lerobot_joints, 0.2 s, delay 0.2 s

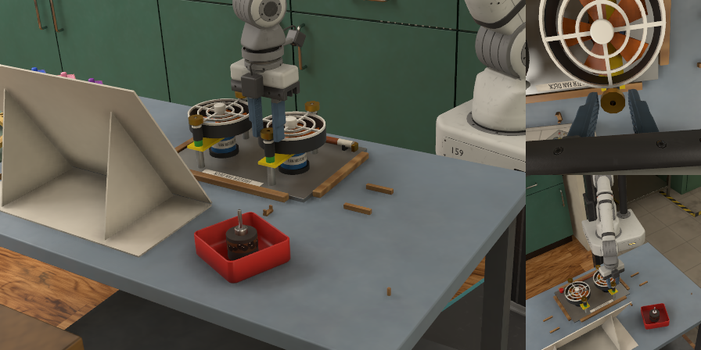R joints 14 26 95 0 58 -26, 591 -135 111, 1 0 -100, -20 98 0, 34. Torso joints 433. Base. Camera 1481 894 699, -58 -68 -44, -74 67 -7
{"j1.pos": 14.3, "j2.pos": 26.3, "j3.pos": 95.2, "j4.pos": 0.2, "j5.pos": 58.2, "j6.pos": -25.8, "grip.pos": 31, "t1.pos": 433.1, "forward.pos": 0.0, "left.pos": 0.0, "turn_left.pos": 0.0}

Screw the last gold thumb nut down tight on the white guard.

{"j1.pos": 14.4, "j2.pos": 26.2, "j3.pos": 95.2, "j4.pos": 0.2, "j5.pos": 58.2, "j6.pos": -77.7, "grip.pos": 31, "t1.pos": 433.1, "forward.pos": 0.2, "left.pos": 0.0, "turn_left.pos": 0.0}
